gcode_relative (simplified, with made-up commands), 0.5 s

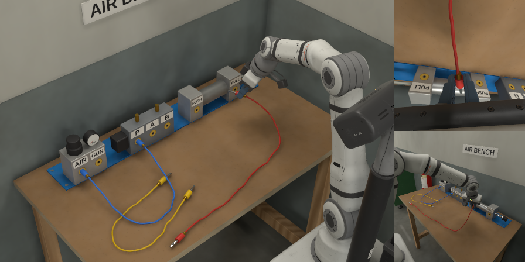R 607 -114 132, 40 15 -90, -34 94 0, 14. Base. Camera -517 1037 1314, 58 -50 -64, -64 -77 1

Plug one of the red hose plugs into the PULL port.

G91 G1 X26.5 Y-67.1 Z-61.0 A0.2 B-0.2 C-16.5 S0.2
